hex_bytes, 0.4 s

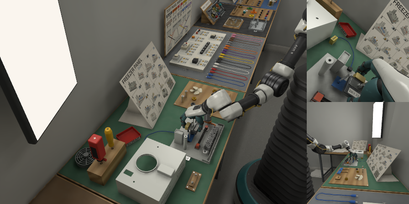R 156 870 841, 1 100 1, -89 0 45, 57, tips 16 11 125, 23 83 126, 6 83 125, -10 42 56, -22 42 51. Base. Camera 927, -2 64 76, 100 3 0

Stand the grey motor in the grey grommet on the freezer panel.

8027FE86E800800800903800800800800800800800800800800800800800800800800800800
